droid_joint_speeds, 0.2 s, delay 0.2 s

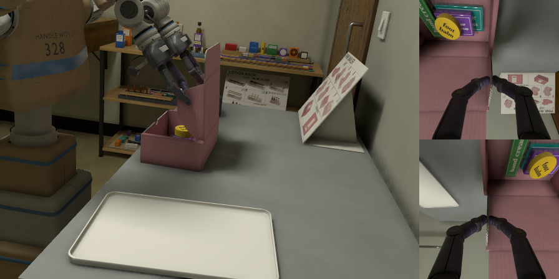R joints 130 4 -110 117 -74 -12 114, 458 -104 960, 64 -2 -77, 5 100 2, 0, tips 0 -10 146, 0 4 144. L joints 130 5 -111 118 -73 -11 114, 458 111 960, 64 2 -77, -5 100 -1, 0, tips 0 10 145, 0 -4 145. Torso joints 406. Base. Camera 641 -1088 1212, -11 94 -33, 98 15 10

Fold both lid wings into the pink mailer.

[-0.11, 0.22, -0.16, 0.64, 0.28, -0.66, 0.03, 1.00, 0.000, 0.000, 0.000, 0.000, 0.000, 0.000, -0.15, 0.22, -0.09, 0.65, 0.17, -0.65, 0.06, 1.00, 0.000, 0.000, 0.000, 0.000, 0.000, 0.000, 0.003, 0.000, 0.000, 0.00]
